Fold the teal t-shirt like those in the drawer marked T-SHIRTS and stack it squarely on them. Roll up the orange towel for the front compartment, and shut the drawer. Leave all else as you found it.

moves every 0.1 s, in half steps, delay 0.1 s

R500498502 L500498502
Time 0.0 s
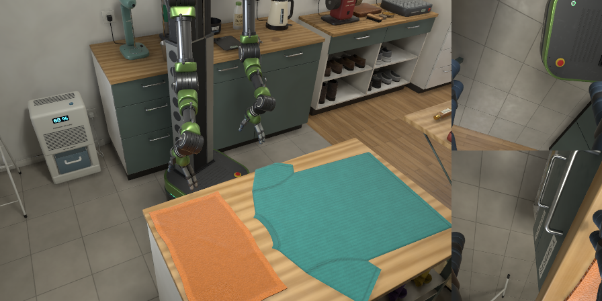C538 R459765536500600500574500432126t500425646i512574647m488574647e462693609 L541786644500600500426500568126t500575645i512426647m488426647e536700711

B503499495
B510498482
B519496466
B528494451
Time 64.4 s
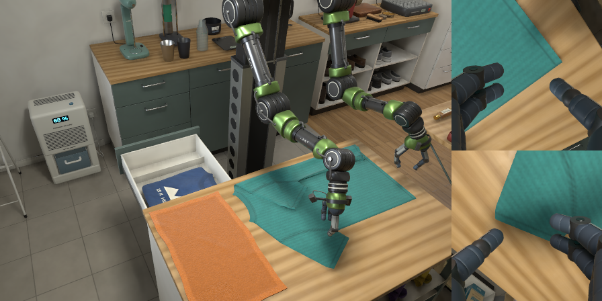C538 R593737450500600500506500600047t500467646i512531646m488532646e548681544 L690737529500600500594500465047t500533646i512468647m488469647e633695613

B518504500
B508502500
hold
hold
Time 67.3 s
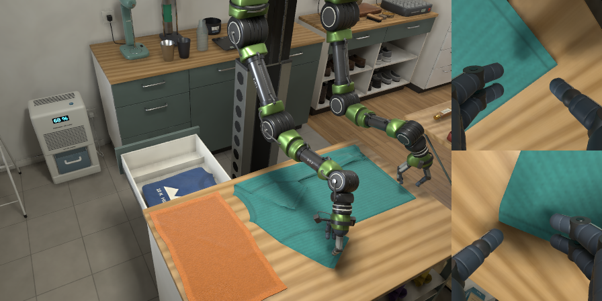C538 R597754444500600500506500600047t500467646i512531646m488532646e553697537 L694754524500600500594500465047t500533646i512468647m488469647e638711606

R511546506500496500500 L500546500
R511544506 L500542500
R509538504 L500538500
R507532504498498500500 L498534502498498500500
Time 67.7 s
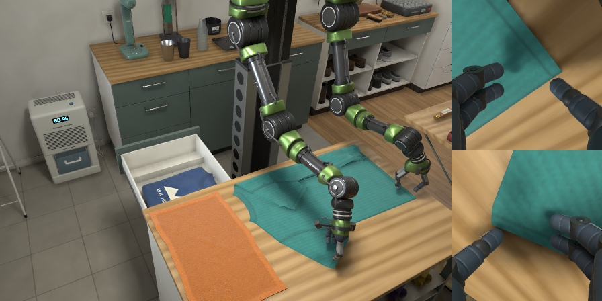C538 R599762445500600501504499600047t500467646i512531646m488532646e554696536 L695762523500600500594500466047t500533646i512468647m488469647e638712606

R504526503 L498528502
R502520502500498500500 L498522502
R500516502500498500500 L500516502
R500514502 L500514502
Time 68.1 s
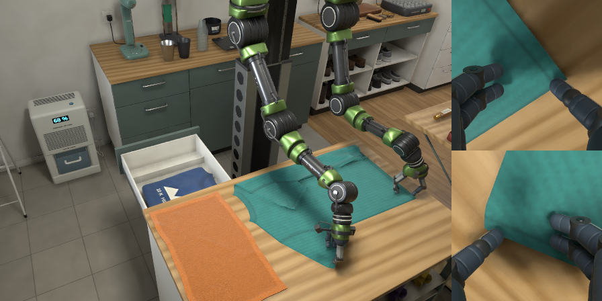C538 R600767445500600500503500600047t500467646i512531646m488532646e555695535 L694767523500600500594500467047t500533646i512468647m488469647e638712606

R497514504 L500512502
R500510502 L500510502
R500508502 L498508502
L498506502
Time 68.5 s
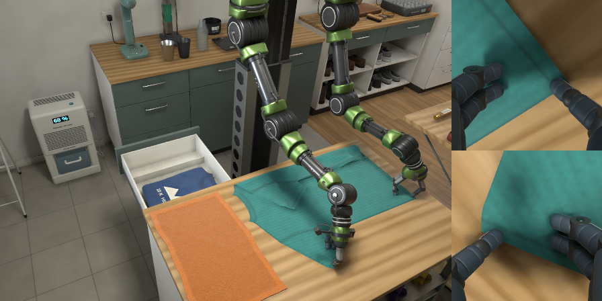C538 R600770445500600500502500600048t500467646i512532646m488532646e556695535 L695770523500600500594500467047t500533646i512468647m488469647e638712606

R497508504 L498508502
Lm500499500
hold
L500506500i500499500
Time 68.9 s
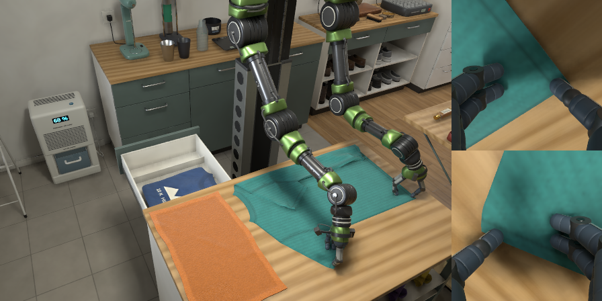C538 R600770445500600500502500600048t500467645i512532646m488532646e556694534 L694770523500600500594500467047t500533646i512469647m488469646e638712606

hold
Lm500499500
Lt500500499m500499500
R499508504502500500500t500504499i500497500m500497500 L498506502502500500500t500496499i500502500m500502500
R499508506506500499500t500513497i500490498m500490498 L498506502503500505500t500490498i500507499m500507499
R499508506508500500500t500524493i500482496m500482496 L495506503t500480494i500515497m500515497
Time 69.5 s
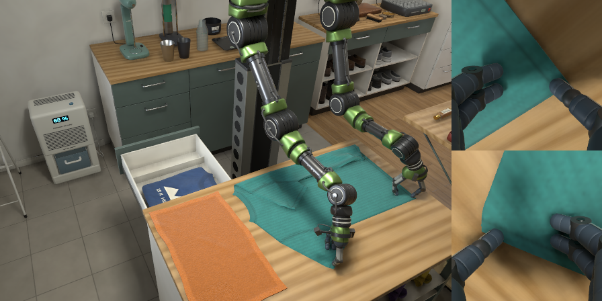C538 R600770445500600500502500600047t500467645i512532646m488532646e556694534 L695770523499600500594501467046t500532645i512468646m488468646e638711606

R497506505t500532487i500474492m500474492 L495506503501500504500t500471489i500523494m500523494
R498504508t500525489i500477493m500478493 L495504503t500473488i500524493m500524493
Rt500511497i500486497m500487497 L495500503t500486495i500515496m500515496
R498498508t500502501i500495500m500494500 L495498505t500497500i500506499m500506499
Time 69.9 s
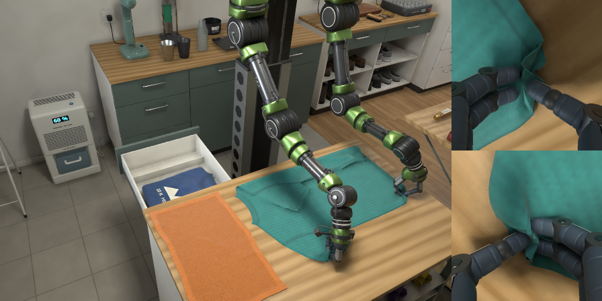C538 R600771446500600504502496600000t500496635i512510641m488510641e556693533 L694771523497600501594504467000t500504636i512488642m488488642e638711605

R498498508t500494505i500503502m500502502 L495498505t500506505i500498502m500498502
R498500508t500485507i500510504m500509504 L495498503t500515508i500492504m500491504
R498500508t500482507i500512504m500512504 L493500503t500518508i500490504m500489504
R498500508t500486506i500510504m500511504 L493500503t500514506i500491504m500491504
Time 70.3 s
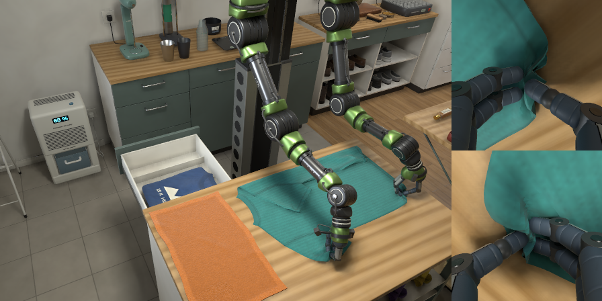C538 R600771447500600504502496600004t500490641i512512643m488511643e556694534 L693771524497600501594503467005t500509641i512487643m488488643e638712606

Rt500489504i500508503m500508503 L493504505t500511504i500493503m500493503
R498506508t500499501i500499500m500499500 Lt500501501i500501500m500501500
R498508508t500511496i500489497m500489497 L495508503t500490497i500509497m500509497
R498508508t500522490i500481493m500480493 L493508503t500480491i500517494m500517494
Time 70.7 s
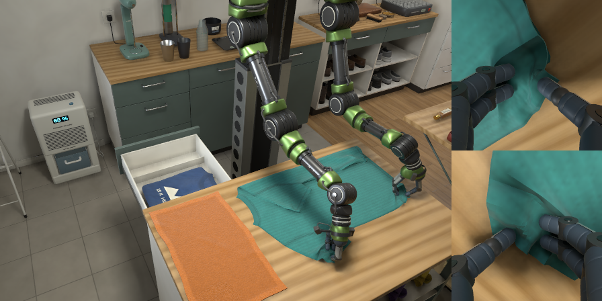C538 R600770447501600503502497600024t500480645i512521647m488521647e556695535 L692770524497600501594503467023t500520645i512480647m488480647e638712606

R498506510t500529484i500476489m500476489 L491506504t500472485i500523490m500523490
Rt500522488i500481492m500481492 Lt500477486i500520491m500520491
R498500508t500517491 L493500505t500483491i500516494m500516494
R498500508 L493500505t500482490i500516493m500516493
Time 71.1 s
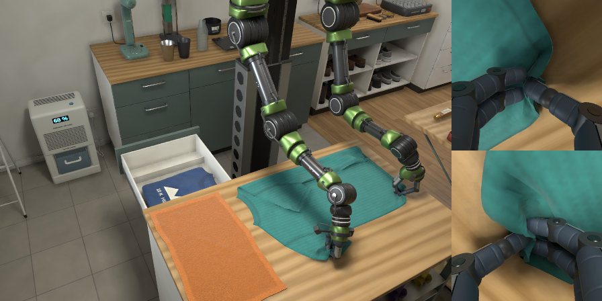C538 R600771448500600504502496600000t500494639i512508642m488508642e555696536 L692771524497600501594503467000t500506639i512492643m488492643e637712607

R498500510t500518490i500484493m500484493 L491500504t500481490i500516493m500516493
R498500510i500483492m500483492 Lt500480489i500517492m500517492
Rt500519489
Lt500480488
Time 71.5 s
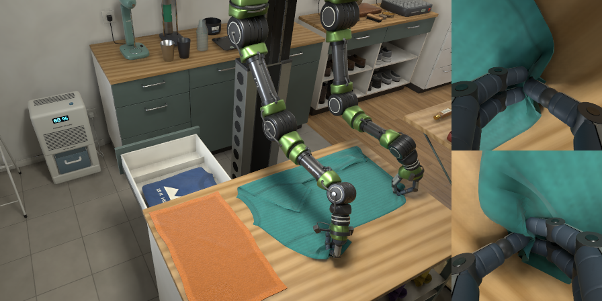C538 R600771449500600504502496600000t500494640i512507643m488507643e555697537 L691771525497600501594503467000t500505640i512493643m488492643e637712607

Li500518491m500518491
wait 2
R497482504 L497494504498500498500t500479488
R496464507 L497488504496502497500
R494448511498500500500 L497482505495504495500
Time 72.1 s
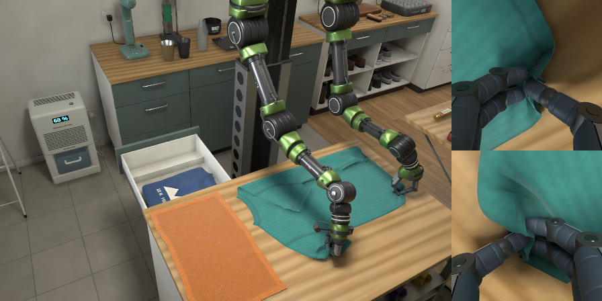C538 R600770450500600504502496600000t500494640i512507643m488507643e555697537 L690770525497600501594503467000t500505641i512493644m488492644e636712607

R492440517 L496478507493504494500
R489436524496500499500 L494476511493504494500m500519491
R485434532 L493476513493504494500
R482434539498500502500 L492476517493504494500
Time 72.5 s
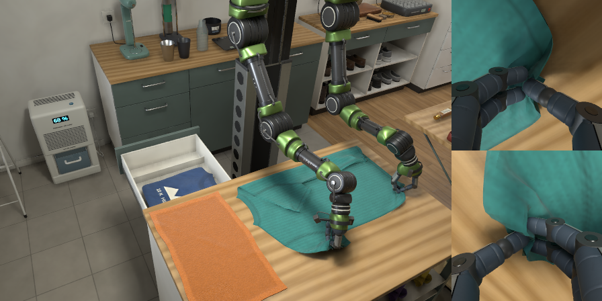C538 R599760452501600502502498600000t500494640i512507643m488507643e553701541 L690767526500600497593499464000t500505641i512493644m488492644e635714611

R479436543498500502500 L492476519493504494500t500479487i500519490
R475436550 L490476520491506494500
R474438556498500500500 L489476522491506494500
R471438561496500499500 L489476524491508494500
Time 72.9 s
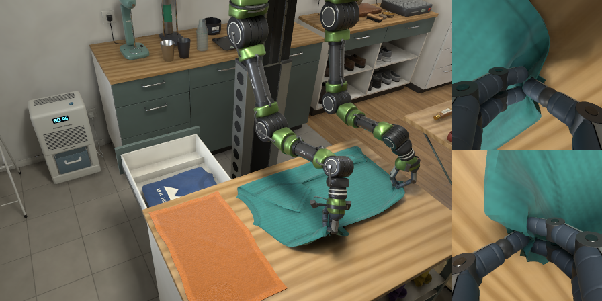C538 R596749459500600500502500600000t500494640i512507643m488507643e549705548 L689763528503600493592494462000t500505641i512493644m488493644e632715616

R470440565496500499500 L488476526489510492500
R467440571494500499500 L486478528488510491500
R464442574495500497500 L486478530488512491500
R461446582495500497500 L485478532488512491500
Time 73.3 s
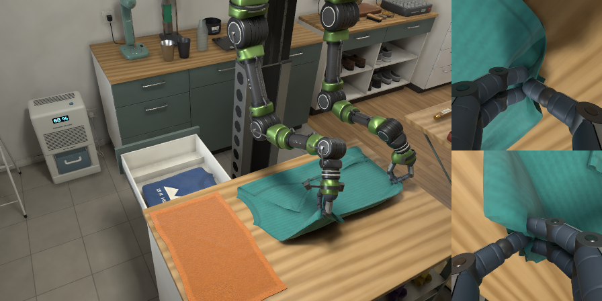C538 R591739470501600497502503600000t500494640i512507643m488507643e544710556 L687759532507599486590487458000t500505641i512493644m488493644e629717623

R457452587495500497500 L485480534488512491500
R456462595495500497500 L482484535488512491500
R455472599495500497500 L482486537488512491500
R455486601493500496500 L482490539486512489500
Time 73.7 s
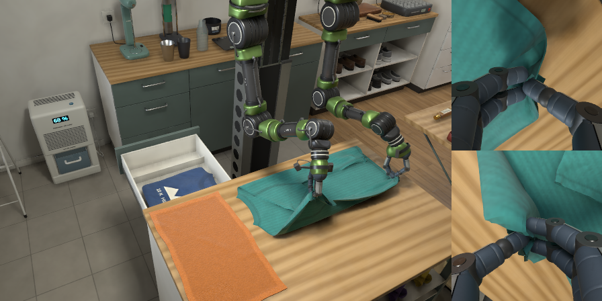C538 R584732485504600493502507600000t500494640i512507643m488507643e538715567 L684756538511597479586480453000t500505641i512493644m488493644e624718632

R453498600493500496500 L482496539486512489500
R453510599491500496500 L482502539486512487500
R454520595491500496500 L482506537486512487500
R457530589491500496500 L484508536484512487500
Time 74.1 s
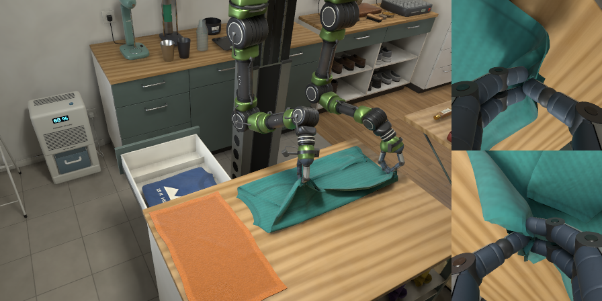C538 R576732501506599488503512599000t500494640i512507643m488507643e527718582 L682756544516594470581471449000t500505641i512493644m488493644e618718643

R460538584493500496500 L485510534484512489500
R463542578493500494500 L486512530486510489500
R467546573493500494500 L486514528486510489500
R470550567491500494500 L488516526486508489500
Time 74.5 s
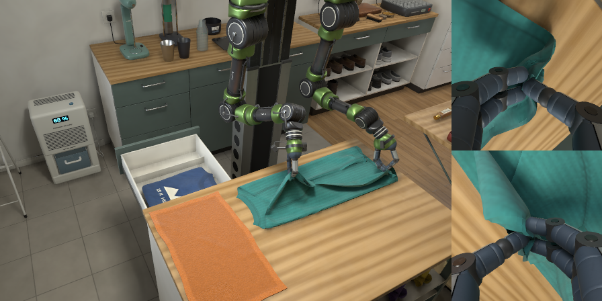C538 R570738515509598483503516599000t500494640i512507643m488507643e513718599 L679758549520590461575461447000t500505641i512493644m488493644e612717653

R471552561491500496500 L488516526488506489500
R472554557491500496500 L489518522488506489500
R475554552491500496500 L490518520489504492500
R478558547491500494500 L492520519489504492500
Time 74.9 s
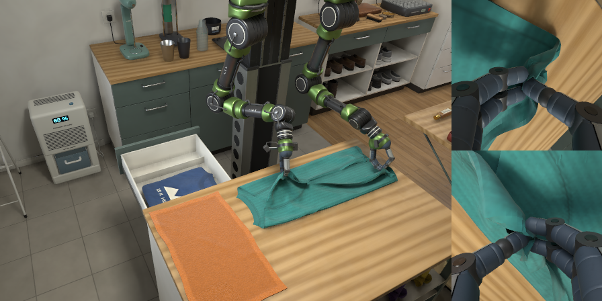C538 R565747525511597478504522598000t500494640i512507643m488507643e499713610 L678760552523586454570452447000t500504641i512493644m488493644e608715660

R481558541491500494500 L493520515489504492500
R485560534491500496500 L495520513489504492500
R488560526493500496500 L496520509491504492500
R492558517493500496500 L496520507491504494500
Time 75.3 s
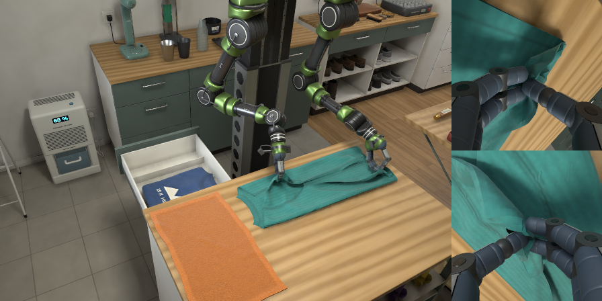C538 R563756531514595473504527596000t500494640i512507643m488507643e488708615 L677764555526582449567446448000t500504641i512493644m488493644e605713664

R494552511493500496500 L497518505493504494500
R497536505 L497514504
R499520504
hold
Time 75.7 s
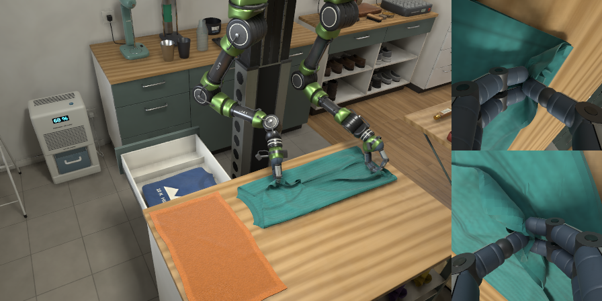C538 R562764533515594470505530595000t500494640i512507643m488507643e483706615 L676766555528579445564442449000t500504641i512493644m488493644e603713665

hold
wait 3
R500498498 L500500498
hold
L502500498
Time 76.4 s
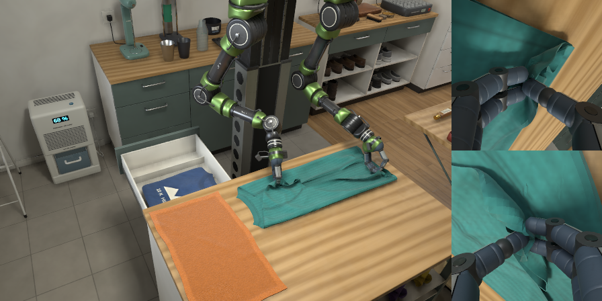C538 R562765533515594470505530595000t500494640i512507643m488507643e483706614 L676767555528579445564442449000t500504641i512493644m488493644e603713665

hold
R500500500
hold
hold
R498498502505500503500t500517491i500485493m500485493 L501496504505498503500t500482490i500516492m500516492
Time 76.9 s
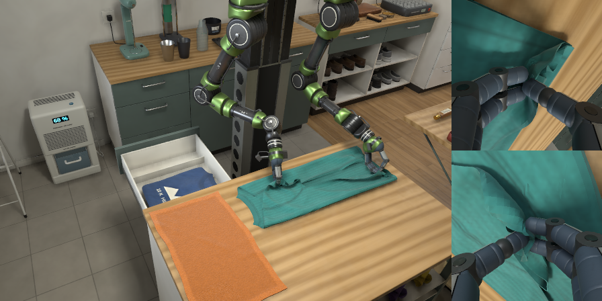C538 R562765533515594470505530595000t500494640i512507643m488507643e484706614 L676767555528579445564442449000t500504641i512493644m488493644e603713664

R497496505511500504500t500505498i500496498m500496498 L500496508513500507500t500494497i500506497m500506497
R494494507515500507500t500489504i500510502m500510502 L500494510522500511500t500511504i500492502m500492502
R494494509518500510500t500486505i500511503m500512503 L498494512528502514500t500513505i500491503m500491503
R492496511520500510500t500480505i500517503m500517503 L497494516531502517500t500521505i500484503m500484502
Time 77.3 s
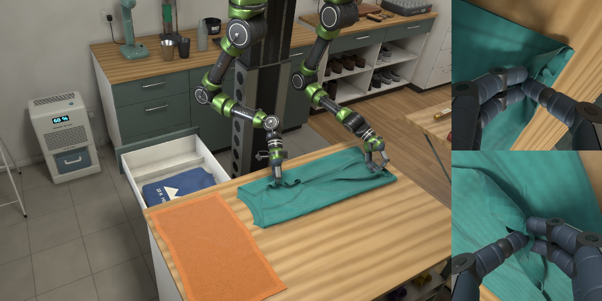C538 R561764533513596474504526597000t500493641i512509644m488509644e485707615 L677766556526583450566447446000t500506641i512492644m488491645e604713664

R489498514522500511500t500488503i500511502m500511502 L499496522533502517500t500509502i500493501m500493501
R484498519522500511500t500494501i500506501m500505501 L502498531533500517500t500507500i500493500m500493500
R479498522522498511500t500499500i500501500m500501500 L502500537534500515500
R474498527522498511500 L503500544532500515500
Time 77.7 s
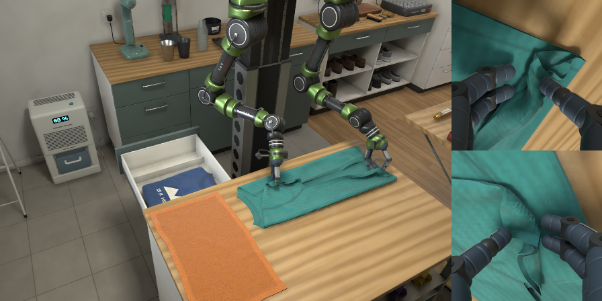C538 R559764536507599486503514599031t500475646i512523647m488523647e489708615 L677766560517593466570464438025t500522646i512480647m488480647e605715660

R472498529522500511500 L504498548528500514500
R471498531520500510500 L504498552524500513500
R471496531516502510500t500498500i500502500m500502500 L502496551520500510500t500502500i500498500m500498500
R474490529514504509500 L500488549516496510500
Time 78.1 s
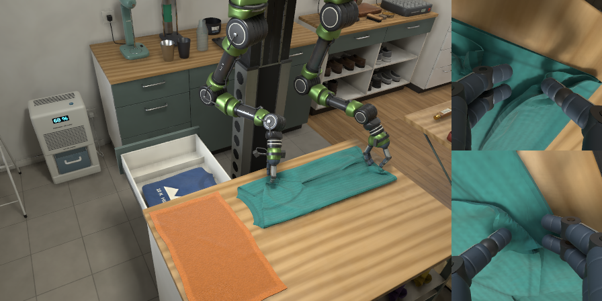C538 R555764540501600498502502600030t500475646i512523647m488523647e491708617 L677766568509598482572481433030t500524645i512477647m488477647e606715657

R478482526513508507500t500497500i500504500m500504500 L497480546513492507500t500504500i500496500m500496500
R490468518507516506500 L496464540509486506500
R502454511504524503500t500497500i500504500m500504500 L495452532507480506500t500504500i500496500m500496500
R524436501500532502500t500497500 L498436520503474505500
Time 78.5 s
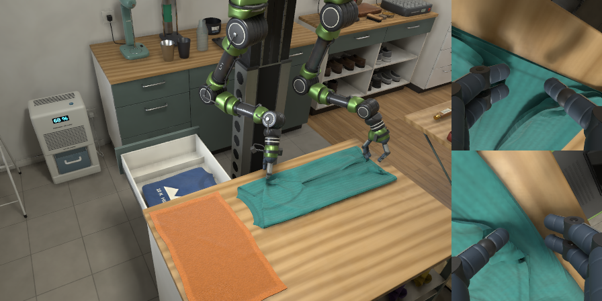C538 R551761545497600506506494600036t500473646i512526647m488526647e490708618 L676763576505599490575490435036t500527645i512474647m488474647e604715657

R540432496500534502500 L500430508501470504500
R536448495500526502500 L502446502500476502500
R521470496 L500470500
hold
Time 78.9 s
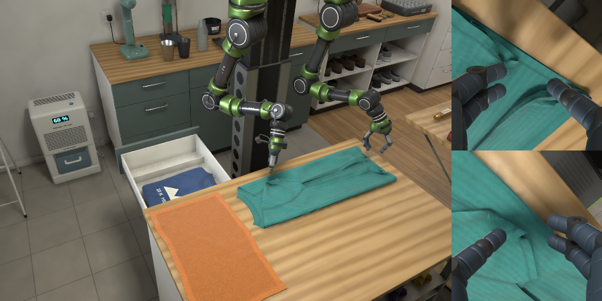C538 R556751545498600506524495597042t500470646i512529647m488529647e494711610 L676753578504600492584492447041t500530645i512472647m488471647e605715657

hold
hold
hold
hold
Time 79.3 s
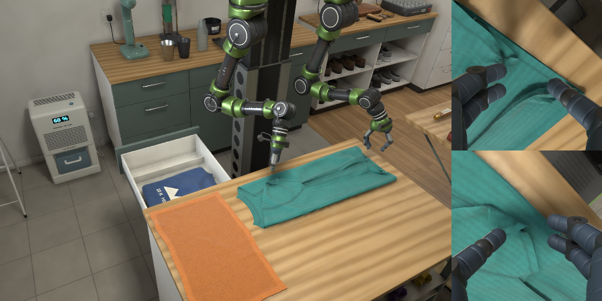C538 R557750545497600506526495596042t500470646i512529647m488529647e495712608 L676751578504600492585492449041t500530645i512471647m488471647e605715657

L500498500
R500490502e502490498 L500490500e500490498
R500474502e500472498 L500472502e500472498
R500454502500502500500e502458498 L500454502e500456498
R500442500e502450498 L500442502e500448498
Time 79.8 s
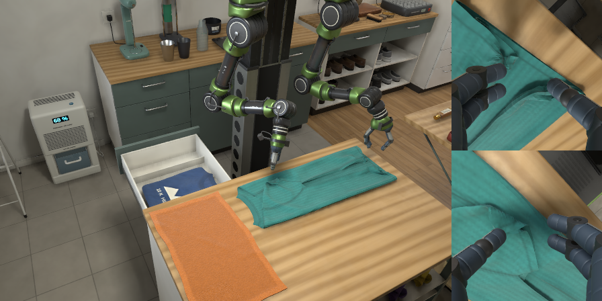C538 R557747545497600506526495596042t500470646i512529647m488529647e495711608 L676749578504600492585492449041t500530645i512471647m488471647e606714657

R500438500e502448498 L500438502e500448498
R500444500e500448500 L500444500e500448498
R500460502e498452502 L500460500e500452500
hold
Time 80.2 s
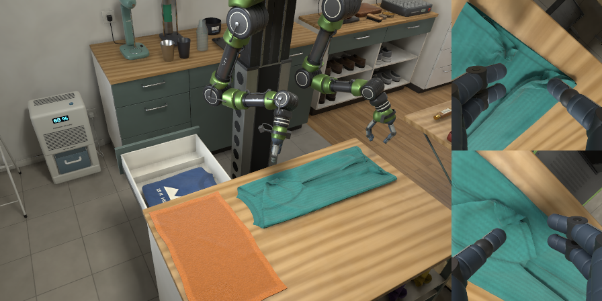C538 R557738544497600506527495596042t500470646i512529647m488529647e496702608 L676739578504600492585492449041t500530645i512471647m488471647e606705657

hold
hold
hold
R520506500502506492500 L494502491492490509500
R543512501502512482500 L490504480484478517500
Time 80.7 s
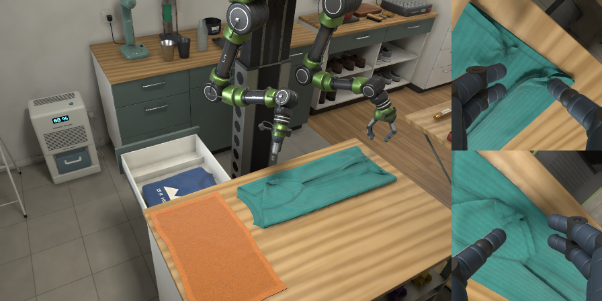C538 R557736545497600506527495596042t500470646i512529647m488529647e495699608 L676738578504600492585492449041t500530645i512471647m488471647e605702657

R561518500503518476500 L486506469478470526500
R567516502503520474500 L487506465476468528500
R567516502505522475500 L489504465474466527500
R565514501505522475500 L489502465476466528500
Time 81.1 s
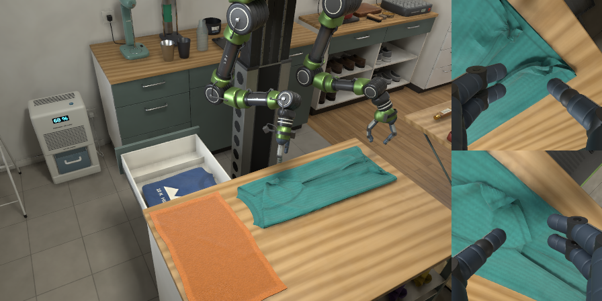C538 R565739545509599507534490594042t500470646i512529647m488529647e497700606 L674739574494598482592498462041t500530645i512471647m488471647e607702655

R565514501505524475500 L491500465476464528500
R565512503505524475500 L493496466476464528500
R563510503507524475500 L497494467476464526500
R563508503507524475500 L499494467478466526500
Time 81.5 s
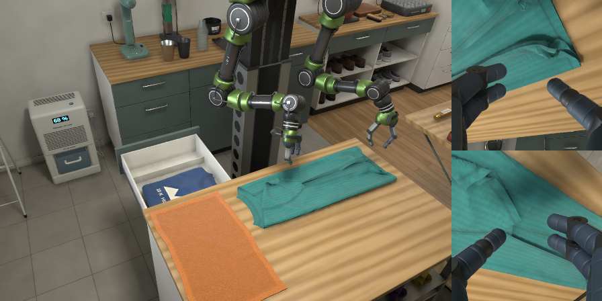C538 R577741545524597508544482588042t500470646i512529647m488529647e501701602 L672739567484593466598509481041t500530645i512471647m488471647e608703653

R561508502509524475500 L499494467478466526500
R563506503509524475500 L503492466478464528500
R561504502509524477500 L505490466478464528500
R559504502509524477500 L509488467480464528500
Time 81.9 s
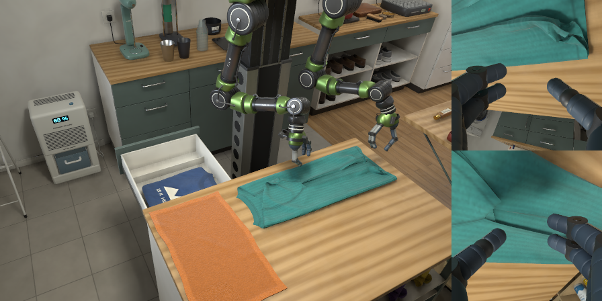C538 R588743545539592508552471580042t500470646i512529647m488529647e504702600 L672738561479584451597523499041t500530645i512471647m488471647e609703651

R559502502508524479500 L508490469480464527500
R557502502510526480500 L510488471480462527500
R557502502510526480500 L514488472480462527500
R555502501512526480500 L516486473480462527500
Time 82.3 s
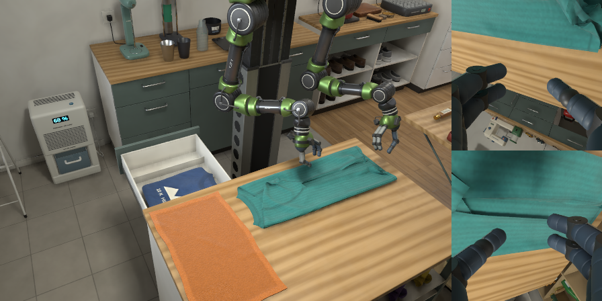C538 R598743545551586507559460570042t500470646i512529647m488529647e507703597 L674736555478574437591539515041t500530645i512471647m488471647e611704648

R553500503512526480500 L519486475482464527500
R553500503512526480500 L521486476482464527500
R553498503512526482500 L523486478482462527500
R551500502514526482500t500501500i500499500m500499500 L525488479482462527500
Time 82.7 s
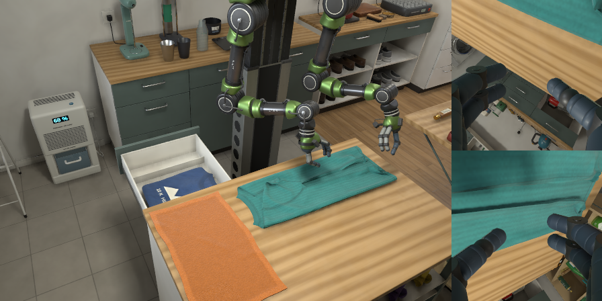C538 R608743545561579504564449558042t500470646i512529647m488529647e511704595 L677734550483564425578555528041t500530645i512471647m488471647e612704646

R549498500514528482500 L526488481484462527500
R547498500515528485500 L528488483484462527500
R547498501515528485500 L528488485484462527500
R547498501515528485500 L530490486484462527500
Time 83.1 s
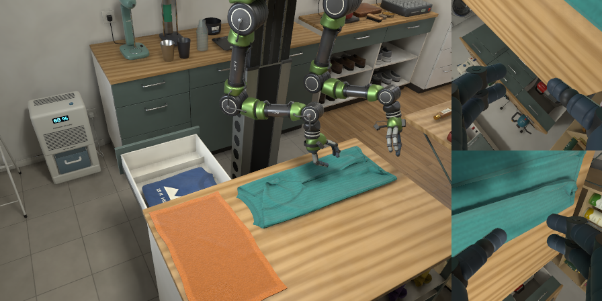C538 R616743545569573499566438543041t500471646i512528647m488528647e514704592 L682732546491554416561570538041t500530645i512471647m488471647e614704644

R544498503515528487500 L531490488486462528500
R542498503515528487500 L533490490486462528500
R540498502517528487500 L534492493486462528500
R538500502517528487500 L536494495486462528500
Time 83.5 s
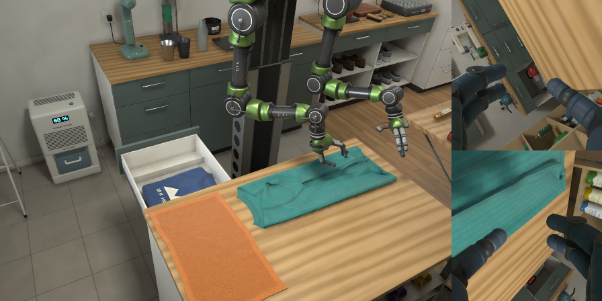C538 R625743545574567494566430526040t500471646i512528647m488528647e518705590 L687730544502546411540581543041t500530645i512471647m488471647e616705642

R538500502517528489500 L535494497486462528500
R536500501517528489500 L535496497488460528500
R536502501518528491500 L535498499488460528500
R536500503518528491500 L536500501490460527500i500501500m500501500
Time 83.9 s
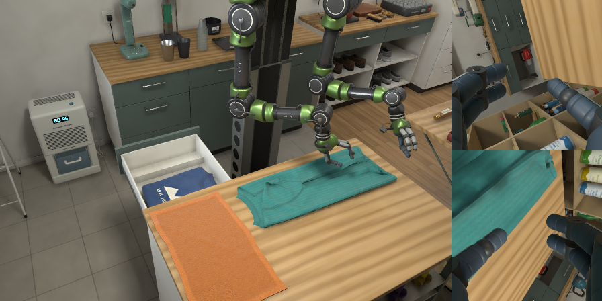C538 R631743545576563488564424508040t500471646i512528647m488528647e522705588 L694729543515540410516589542041t500530645i512471647m488471647e618705641

R534502503518528491500 L536500503490462527500t500499500
R532502505518528491500 L536500505490462527500
R530502504520530494500 L535502507490462529500
R529502506520530494500 L533504509490462529500
